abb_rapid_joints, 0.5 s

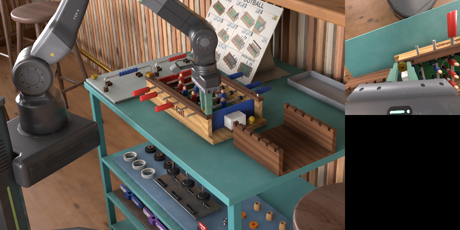R joints 45 43 89 0 48 166, 364 -396 113, 1 0 -100, 52 85 0, 23. Torso joints 423. Base. Camera -849 -1341 897, 66 59 -46, 64 -77 -7
MoveAbsJ [45.0,42.8,88.6,0.3,48.4,166.4], vmax, fine, tool0;
g_MoveTo 23.1;
Set_torso [422.7];
Set_base [0.0,0.0,0.0];

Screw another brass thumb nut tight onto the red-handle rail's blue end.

MoveAbsJ [44.9,42.9,88.3,0.1,48.7,159.4], vmax, fine, tool0;
g_MoveTo 38.1;
Set_base [0.0,-0.1,0.0];
